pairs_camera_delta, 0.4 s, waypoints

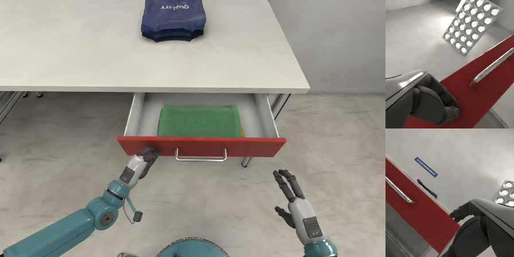R 246 183 526, -12 -24 96, -11 -96 -25, 96, tips 15 -12 123, 21 105 124, 4 106 125. L -124 88 617, 43 -31 85, -27 85 45, 0, tips 15 -41 124, 21 -51 126, 4 -48 123. Base. Head 0 56. Camera 1261, 0 -56 -83

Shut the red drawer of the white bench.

R: position x=+0 y=+0 z=+0 thumb thumb_x=+0 thumb_y=+0 thumb_z=+0 index index_x=+0 index_y=+0 index_z=+0 middle middle_x=+0 middle_y=+0 middle_z=+0 | L: position x=-1 y=-27 z=+19 rotation rx=-0.2 ry=-0.1 rz=-0.1 thumb thumb_x=+1 thumb_y=-4 thumb_z=-1 index index_x=-1 index_y=+3 index_z=-1 middle middle_x=+0 middle_y=-2 middle_z=+1 | base forward=+0 left=+0 turn_left=+0.0 | head pan=+0.0 tilt=-0.2
